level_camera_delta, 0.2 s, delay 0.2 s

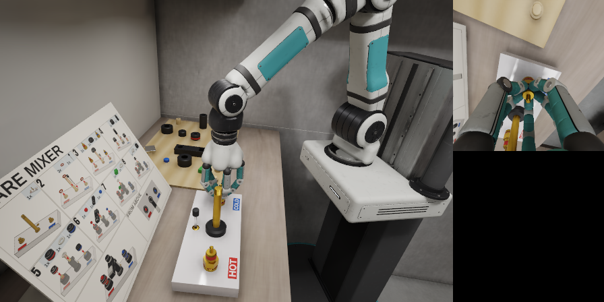R 13 429 564, 0 100 0, 76 0 -65, 15, tips 0 -16 146, 15 -5 146, 9 12 146, -9 13 146, -15 -4 146. Base. Camera 501, 3 48 88, 100 -7 0

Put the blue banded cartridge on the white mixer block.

R500501500500599500485t500520487i473508480m484476480r516477481l527507481 B500500500
